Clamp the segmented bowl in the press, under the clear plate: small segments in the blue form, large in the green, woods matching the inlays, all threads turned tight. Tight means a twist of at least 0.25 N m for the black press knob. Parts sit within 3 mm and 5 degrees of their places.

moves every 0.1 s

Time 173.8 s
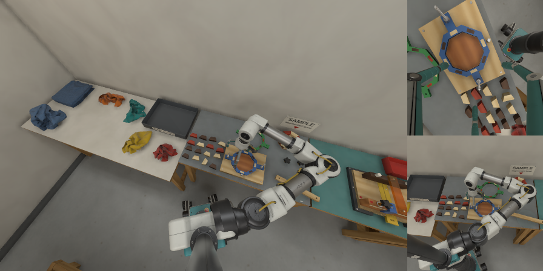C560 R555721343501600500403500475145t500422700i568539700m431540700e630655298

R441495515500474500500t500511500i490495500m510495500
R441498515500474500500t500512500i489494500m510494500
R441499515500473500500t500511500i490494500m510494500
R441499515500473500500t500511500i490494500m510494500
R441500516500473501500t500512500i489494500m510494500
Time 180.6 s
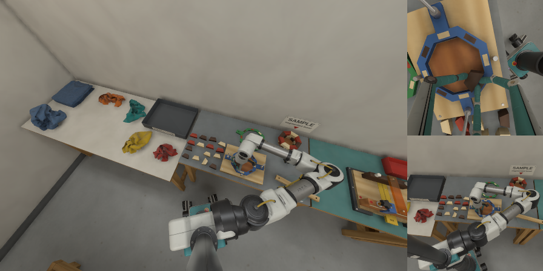C560 R561748332505600502410505456024t500474699i509512697m491512696e634660289

R497500498
R497500498
R498501498
hold
hold
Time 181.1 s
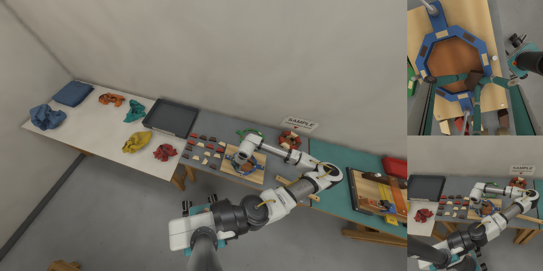C560 R560749332505600502410505456024t500474699i508512696m491512696e634660290

hold
R499499499t500508498i498495499m502495499
Rt500501500i500500501m501500500
R498498499t500499500i501500500m499500500
R498497499t500499500i502501500m498501500
R499494499t500498500i503501500m497501500
R499488499t500498500i503501500m497501500
R499474498t500492499i513504501m487504501
R498460499t500487500i519506502m481506502
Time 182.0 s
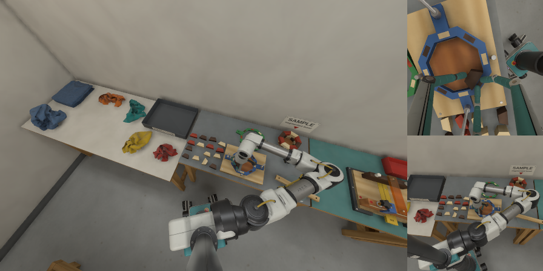C560 R560745332505600503410505456035t500469700i514514697m486514697e634659289

R495444500500499500500t500484500i523508502m477508502
R490436503500497500500t500485501i520508502m480508502
R475437509499491500500t500492500
R459447517498485501500t500498499e478488547
R442470524498480501500t500501500i502501500e464490563
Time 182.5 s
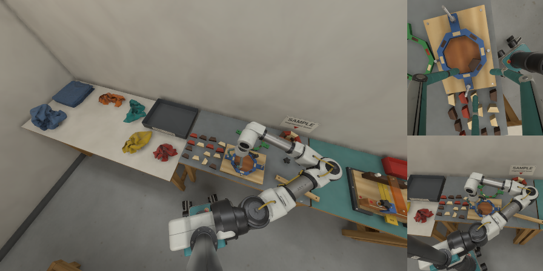C560 R553721335504600502414504449083t500450700i541524700m459524700e630656298

R432494529498476501500t500501500m499500500e455495568
R427520530499474501500e448505566
R426539531499474501500i501500500m499500500
R427552531499474502500
R431558529500475502500
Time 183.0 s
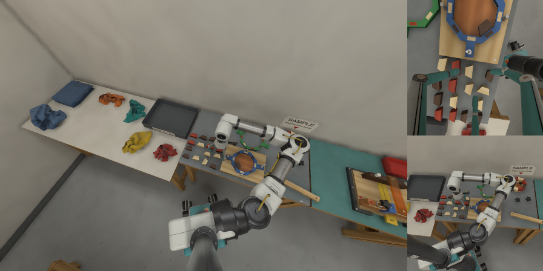C560 R523729348502600500439501421084t500451700i542524700m459524700e607658327

R443558524500479502500
R457554517501485502500
R475542509501491501500
R488528504
R496514501501498501500
